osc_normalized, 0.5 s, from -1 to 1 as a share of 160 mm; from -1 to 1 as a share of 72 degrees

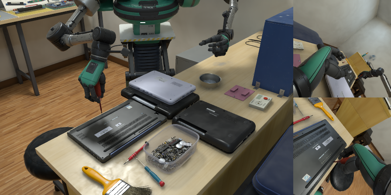R 531 -235 94, -17 7 -98, 76 -62 -18, 9, tips 15 33 124, 23 59 125, 5 56 125, -10 43 56, -22 42 51. L 364 211 207, 37 -93 -2, -93 -36 -3, 42, tips 15 -18 124, 23 -75 126, 6 -75 125, -10 -40 66, -21 -39 60. Base. Camera 1373 -137 584, -85 8 -51, 11 99 -2

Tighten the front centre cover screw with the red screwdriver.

[-0.001, 0.024, -0.002, -0.006, -0.003, 0.769, 0.99, 0.000, 0.000, 0.000, 0.000, 0.000, 0.000, 0.000, 0.000, 0.000, 0.000, 0.000, 0.000, 0.000, 0.000, 0.000, 0.000, 0.000, 0.000, 0.000, 0.000, 0.000, 0.12, 0.000, 0.000, 0.000, 0.000, 0.000, 0.000, 0.000, 0.000, 0.000, 0.000, 0.000, 0.000, 0.000, 0.000, 0.000, 0.000, 0.000, 0.000]
